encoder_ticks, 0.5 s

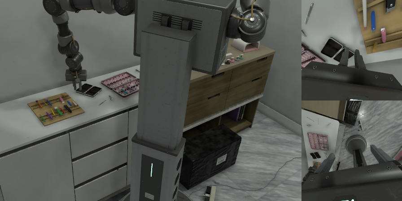R joints 140 -10 -132 102 -31 39 -156, 456 14 1273, 0 0 -100, 0 -100 0, 110. L joints -10 85 -73 98 6 -20 114, 159 617 838, 22 12 -97, -47 88 0, 18. Torso joints 926. Base. Camera -1187 -377 1828, 78 31 -54, 41 -91 6
3636,1939,550,3211,1698,2486,273,110,1935,3011,1215,3166,2120,1822,3346,18,926,0,0,2048

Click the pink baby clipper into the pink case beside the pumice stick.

3636,1939,550,3211,1698,2486,273,110,1844,2985,1185,3072,2211,1796,3697,18,926,0,0,2048
